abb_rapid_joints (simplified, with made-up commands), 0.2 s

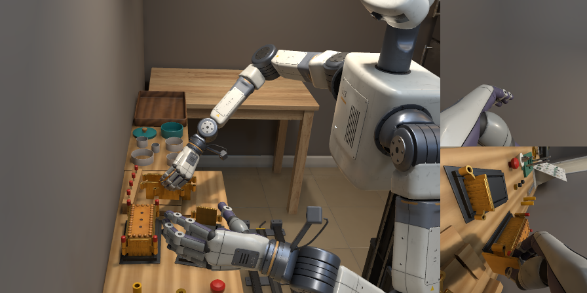R joints 68 65 -108 94 -48 6 61, 557 -312 121, 65 -11 -75, 9 99 -7, 0, tips 16 42 124, 21 56 124, 4 57 125, -12 60 122, -28 63 109. L joints -1 24 28 123 80 -43 45, 517 317 474, 52 -85 3, -84 -52 -19, 96, tips 15 12 123, 21 -106 124, 4 -106 125, -13 -107 122, -28 -104 102. Torso joints 900. Base. Camera 575 958 953, -12 -87 -47, -99 11 6
T_ROB_R: MoveAbsJ [67.6,64.9,-108.2,93.9,-48.3,5.5,60.6], v10, fine, tool0;
T_ROB_R: g_MoveTo 0.0;
T_ROB_R: Set_thumb [16.1,42.0,123.8];
T_ROB_R: Set_index [21.3,55.8,123.8];
T_ROB_R: Set_middle [3.9,57.1,125.3];
T_ROB_R: Set_ring [-12.0,59.9,121.8];
T_ROB_R: Set_little [-27.9,63.1,109.2];
T_ROB_L: MoveAbsJ [-1.2,23.7,28.4,122.6,80.5,-43.5,44.5], v10, fine, tool0;
T_ROB_L: g_MoveTo 96.0;
T_ROB_L: Set_thumb [15.0,12.0,123.1];
T_ROB_L: Set_index [21.1,-105.6,124.2];
T_ROB_L: Set_middle [4.0,-106.2,125.3];
T_ROB_L: Set_ring [-12.6,-106.9,121.5];
T_ROB_L: Set_little [-28.1,-104.4,102.2];
Set_torso [900.1];
Set_base [0.0,0.0,0.0];

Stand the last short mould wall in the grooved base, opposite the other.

T_ROB_R: MoveAbsJ [86.8,61.0,-131.3,101.5,-46.8,-4.7,68.8], v500, fine, tool0;
T_ROB_R: Set_thumb [17.4,57.8,117.6];
T_ROB_R: Set_index [20.8,44.4,118.7];
T_ROB_R: Set_middle [4.0,55.6,124.6];
T_ROB_R: Set_ring [-11.7,57.4,121.0];
T_ROB_L: MoveAbsJ [-1.2,23.8,28.4,122.5,80.5,-43.5,44.5], v10, fine, tool0;
Set_base [0.0,-0.2,0.0];
